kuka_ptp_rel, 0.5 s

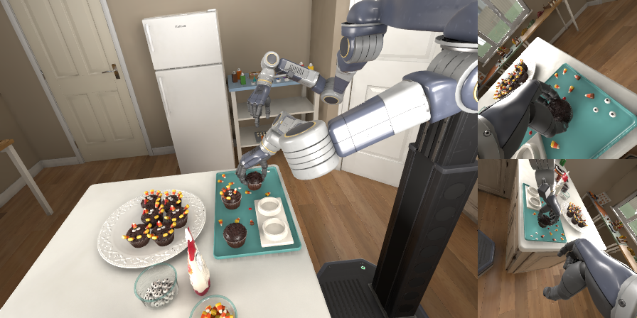R joints 88 47 -64 101 79 -96 -53, 388 -347 149, 0 0 -100, 58 81 0, 50, tips 15 2 124, 15 91 125, 6 44 75, -10 40 66, -21 39 60. L joints -1 69 -105 83 31 -70 92, 457 -101 38, 0 -1 -100, -98 18 0, 42, tips 15 -17 124, 21 -74 125, 4 -75 125, -12 -70 122, -28 -71 110. Torso joints 719. Base. Camera 495 651 575, 1 -86 -52, -99 5 -10

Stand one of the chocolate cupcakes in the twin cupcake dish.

R: GRIP(39.0)
R: SET_thumb({thumb_x 1.1, thumb_y 9.0, thumb_z -8.0})
R: SET_index({index_x 1.0, index_y -13.2, index_z -18.0})
L: PTP_REL {A1 0.25, A2 0.62, A3 0.68, A4 0.99, A5 0.58, A6 -0.95, A7 -0.40}
L: GRIP(25.3)
L: SET_thumb({thumb_x 0.0, thumb_y 0.1, thumb_z 0.3})
L: SET_ring({ring_x -0.2, ring_y 2.0, ring_z -0.6})
L: SET_little({little_x -0.1, little_y 2.4, little_z 0.0})
